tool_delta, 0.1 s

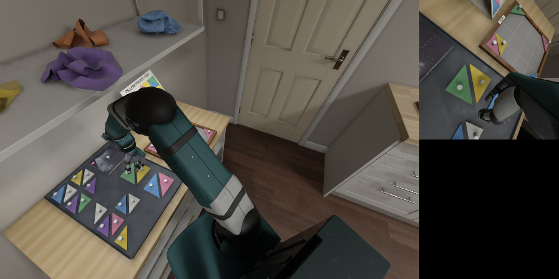R -350 674 390, -28 79 -54, 52 60 61, 11, tips 15 28 124, 15 65 125, 6 43 74. Base. Camera 769, 0 76 65, 100 0 0

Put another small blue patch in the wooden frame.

R484460532495509536501t500500500i500500500m500500499 B500500500
